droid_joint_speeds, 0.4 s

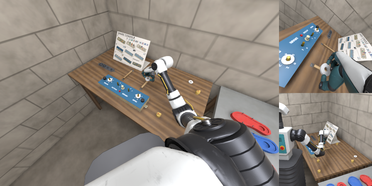R joints 23 28 101 41 -86 -17, 526 -328 138, 1 -1 -100, 90 43 0, 23, tips 16 21 106, 17 72 108, 6 44 64, -10 41 57, -22 41 52. Torso joints 397. Base. Head -25 52. Camera 65 -37 671, 55 -26 -80, -42 -91 0

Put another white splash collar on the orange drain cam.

[0.28, -0.59, -0.16, -0.09, -0.44, -0.75, 0.92, 0.000, 0.000, 0.000, 0.000, 0.000, 0.000, 0.000, 0.000, 0.000, 0.000, 0.000, 0.000, 0.000, 0.000, 0.000, 0.000, 0.000, 0.000, 0.000, 0.00, 0.00]
